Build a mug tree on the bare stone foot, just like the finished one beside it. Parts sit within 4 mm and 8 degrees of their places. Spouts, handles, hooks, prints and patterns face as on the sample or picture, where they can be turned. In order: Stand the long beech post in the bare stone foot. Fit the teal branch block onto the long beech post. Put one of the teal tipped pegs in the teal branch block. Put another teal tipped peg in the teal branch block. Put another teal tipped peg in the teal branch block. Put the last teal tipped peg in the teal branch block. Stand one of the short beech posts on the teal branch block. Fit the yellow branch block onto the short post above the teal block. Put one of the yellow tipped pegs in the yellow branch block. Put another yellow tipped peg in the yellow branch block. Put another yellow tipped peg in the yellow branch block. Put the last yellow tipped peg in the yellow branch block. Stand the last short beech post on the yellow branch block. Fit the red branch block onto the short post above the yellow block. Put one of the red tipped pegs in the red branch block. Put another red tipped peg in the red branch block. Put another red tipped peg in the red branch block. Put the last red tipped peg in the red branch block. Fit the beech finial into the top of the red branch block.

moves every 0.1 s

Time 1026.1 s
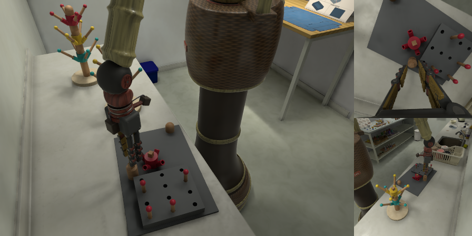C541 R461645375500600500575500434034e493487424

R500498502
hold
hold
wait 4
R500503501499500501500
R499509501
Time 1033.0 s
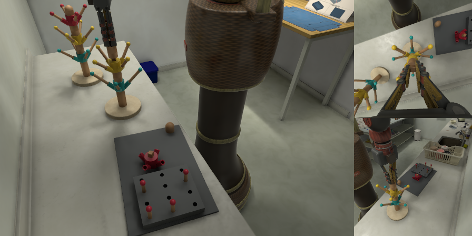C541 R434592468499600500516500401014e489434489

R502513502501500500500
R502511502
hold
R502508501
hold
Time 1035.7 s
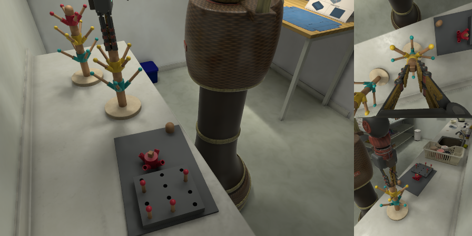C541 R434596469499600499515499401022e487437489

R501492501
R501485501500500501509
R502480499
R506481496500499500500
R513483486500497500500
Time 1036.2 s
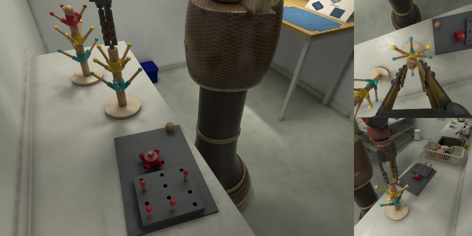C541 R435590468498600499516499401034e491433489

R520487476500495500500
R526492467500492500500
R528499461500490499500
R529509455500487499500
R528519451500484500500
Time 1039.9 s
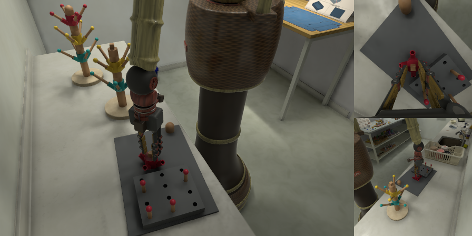C541 R475655387500600499592500461034e497489425

R501506501
hold
R501498502500500500478
hold
hold
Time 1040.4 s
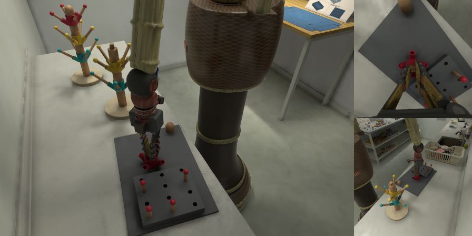C541 R475657387500600499592500461014e497490424

hold
hold
R501498501
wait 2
R501491501
R501483501
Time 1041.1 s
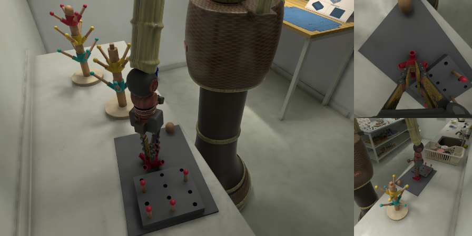C541 R475656387500600499592500461014e497490424

R500473502500501500500
R499468506500502500500
R494461514500505500500
R490457524500508500500
R485454533500511500500
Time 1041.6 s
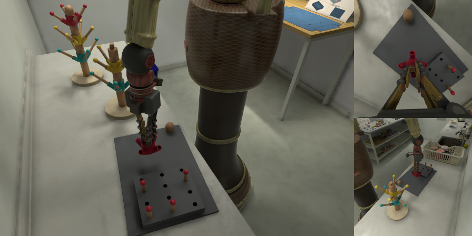C541 R472639392499600498589500454014e497474432

R483454538501513500500
R480453543501516500500
R479452545501519500500
R478453546501521500500
R478454545501522500500
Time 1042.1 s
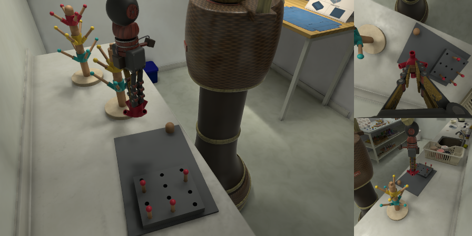C541 R461615413499600498572499430014e495452451

R477453546501522499500
R475452546501523499500
R474452547502523500500
R473452547502522500500
R473453548501520500500
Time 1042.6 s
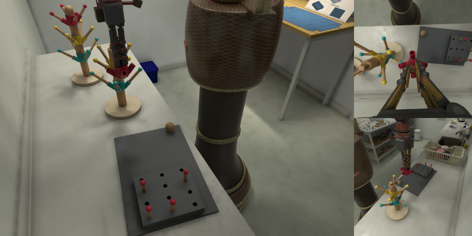C541 R448591436499600499539499408014e497435473

R472455548501518500500
R473462546501514500500
R476470542501511500500
R482481531501507500500
R490489520
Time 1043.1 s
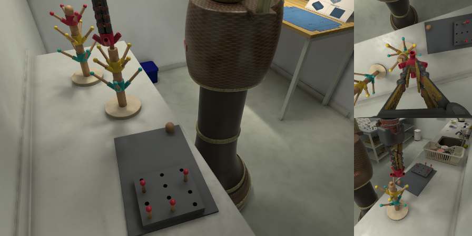C541 R435574458500600499517499401014e500427488

R496495510
R498496505501501501500
hold
hold
hold
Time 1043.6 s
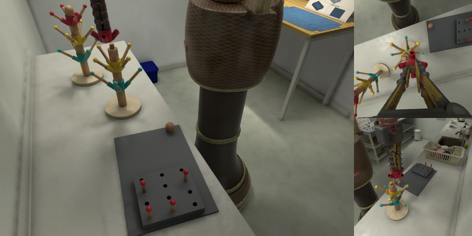C541 R433573460499600500516500401014e500427489

hold
R501499502
hold
hold
hold
hold
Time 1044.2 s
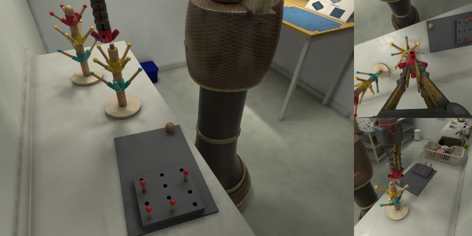C541 R433573460499600500516500401014e500427489

R502500507
R503502514
R504505520499500499500
R505506522
R505508518
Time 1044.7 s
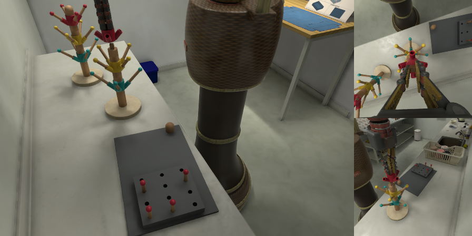C541 R434576467500600499516499401014e499427492

R503510512
R502510505
R501509501500500500500
R500509500
R501510502
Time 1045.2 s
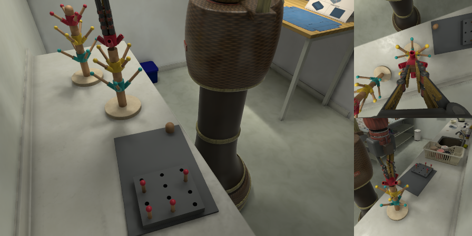C541 R434581469500600499515499401014e496429492

R502511503
R503514503
R503513502
hold
hold
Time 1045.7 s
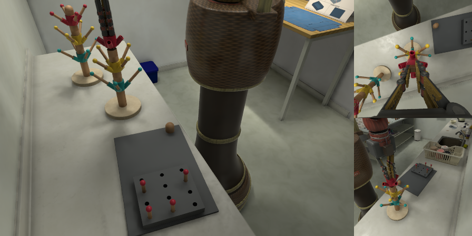C541 R434582469499600499515499401014e495430492

R504515502
R505518502
R506520502
R507521502
R507521502
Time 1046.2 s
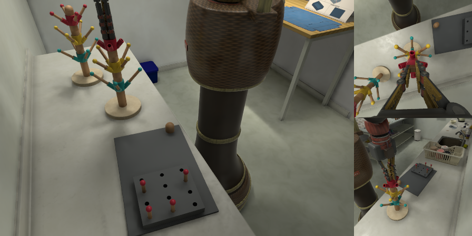C541 R434585469499600499515499401014e493432491

R507520503
R507520503500500498500
hold
hold
R506515502
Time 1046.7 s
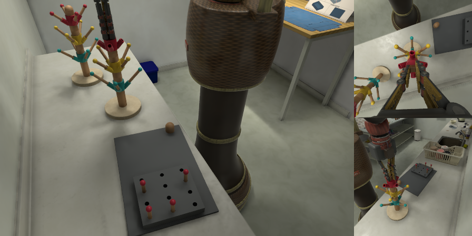C541 R434586469499600499515499401014e492432491

R505509502500500498510
R504504502500500498507
R504499502500500498511
R505498502500500499500
R504498502
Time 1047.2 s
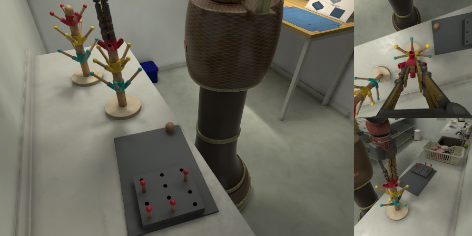C541 R434585469501600500516499401022e493432491

hold
R503497502
R502491502
R501484501500500500504
R502480497
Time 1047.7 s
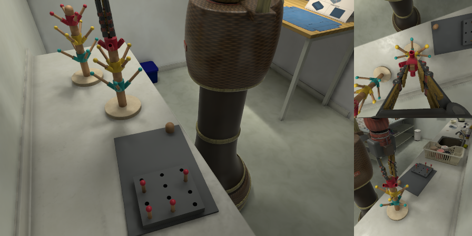C541 R435582469501600499515499401028e496430492

R505480491500499500500
R511485477500496500500
R516490461500493500500
R522497446501490500500
R524503438500487500500
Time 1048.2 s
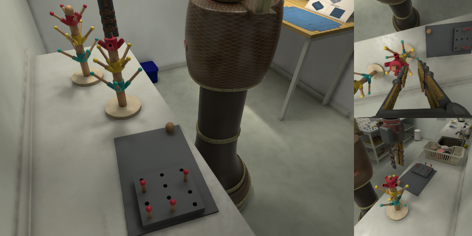C541 R442576450500600501527501404029e502427486

R525512436499484500500
R523519438499482500500
R520527442499480500500
R518534446498479499500
R516542451498479499500
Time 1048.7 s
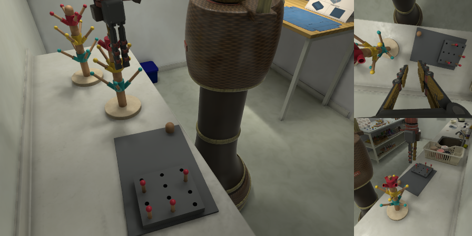C541 R453590418500600501557501418029e501436466

R514547453498478500500
R513550454498478500500
R513550454498478500500
R514549453498478500500
R515548451498478500500
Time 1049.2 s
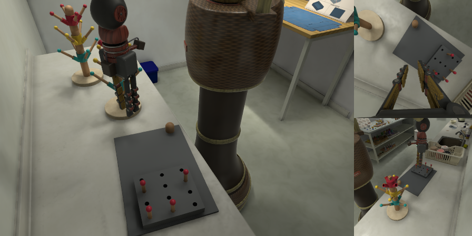C541 R459613396501600501582500443029e496457443

R516546449498479500500
R516544447498481500500
R517540445498483500500
R518537446498485501500
R517531451498489501500
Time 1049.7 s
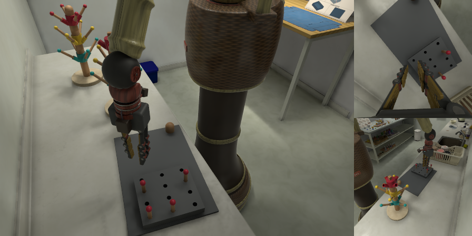C541 R469638365500600501597500475029e500482424

R514525461499492500500
R508517476499495500500
R504511490
R501505499
R500501501
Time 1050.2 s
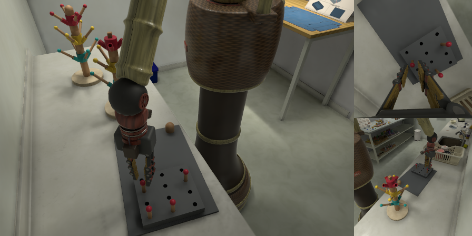C541 R473645356500600500598500480029e503494417

R500499501499500500500
hold
R501499501
hold
R501498502
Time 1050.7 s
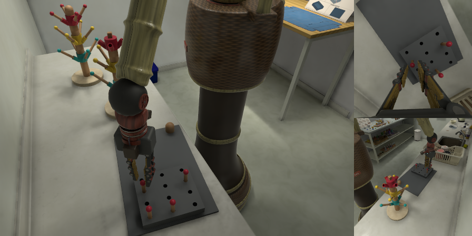C541 R473646355500600500598500480029e502495417

hold
hold
hold
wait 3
R501504501500500503500
R500512501500500505500
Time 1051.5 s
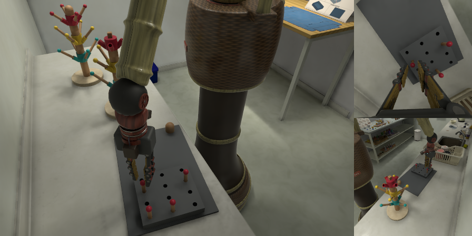C541 R472646355499600500598501480029e503495417

R500523502500500504500
R500528501500500503477
R500527502
R500520501
R500509501
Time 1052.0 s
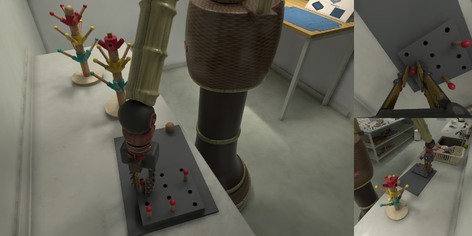C541 R472660355495600500598505480024e503506414

hold
hold
R501497502500500500493
R501498502500500500493
R500498501500500500493
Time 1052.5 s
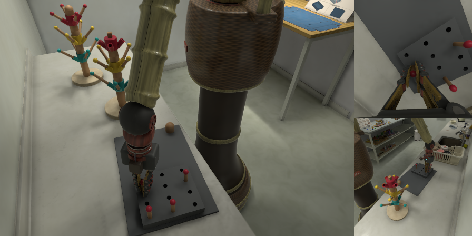C541 R472660356495600500598505480012e503507414

hold
hold
hold
hold
hold
R501491501
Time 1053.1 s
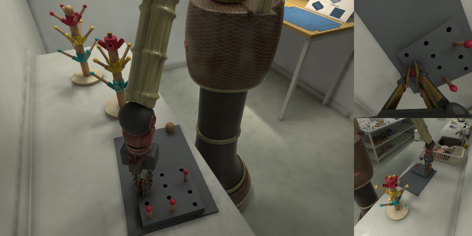C541 R472660356495600500598505480012e503507414

R501484501
R501475502
R500470506500499500500
R497466513500498499500
R493464523502496498500
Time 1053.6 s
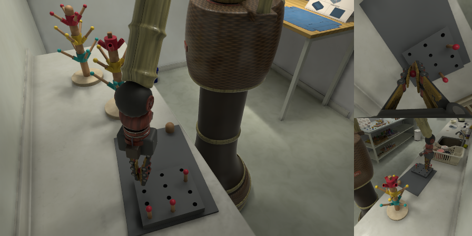C541 R471649358495600500598505482012e503495417

R489462534505494501500
R485459542508493504500
R484458547510492506500
R483458550513490506500
R482458552515488506500
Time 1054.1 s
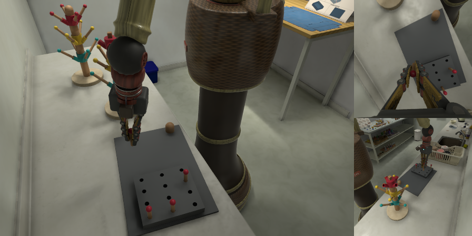C541 R462627381487598513599513499012e502475426

R481458554517488506500
R481458555519488504500
R480459556520488502500
R481462552520489501500
R483465549519490499500
